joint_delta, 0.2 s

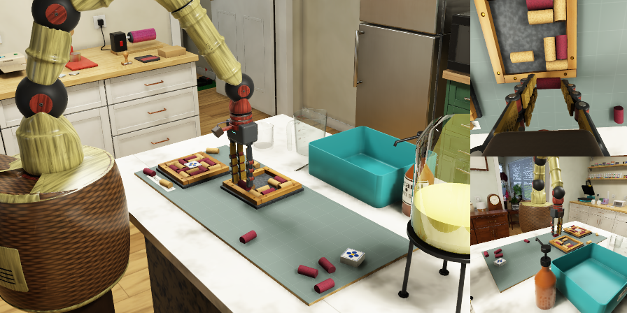R joints 42 18 39 93 -1 30 -17, 423 -356 89, -1 -1 -100, -40 -91 1, 44. Torso joints 385. Base. Camera -879 -1191 832, 76 51 -40, 54 -84 -5

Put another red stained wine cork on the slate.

R459509497490514502512496 B500500500
